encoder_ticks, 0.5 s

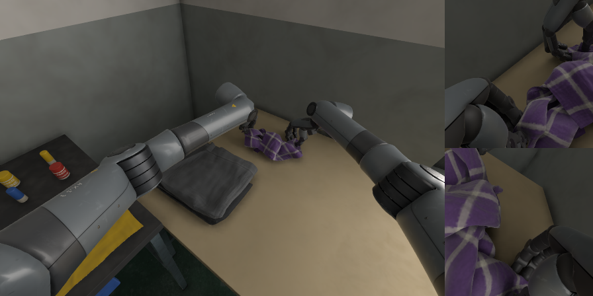R joints 62 33 -50 39 83 -49 -28, 768 -240 766, -1 0 -100, 83 56 -1, 25, tips 17 28 122, 25 68 124, 6 71 124, -14 68 121. L joints 67 13 -54 50 50 -53 16, 747 -36 825, 0 1 -100, -86 51 1, 0, tips 16 -44 121, 24 -58 124, 6 -56 124, -13 -52 121. Torso joints 580. Base. Head 5 45. Camera 131 7 1337, 70 6 -71, 9 -100 0
2749,2419,1476,2495,2988,1495,1731,25,17,28,122,25,68,124,6,71,124,-14,68,121,2813,2192,1435,2612,2621,1440,2233,0,16,-44,121,24,-58,124,6,-56,124,-13,-52,121,580,0,0,2048,2104,2560

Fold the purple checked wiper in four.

2744,2423,1476,2502,2987,1498,1734,11,17,36,122,25,61,123,6,65,124,-14,63,121,2814,2191,1435,2611,2622,1441,2232,0,20,-63,112,23,-42,118,6,-50,121,-13,-52,121,580,0,0,2048,2105,2560
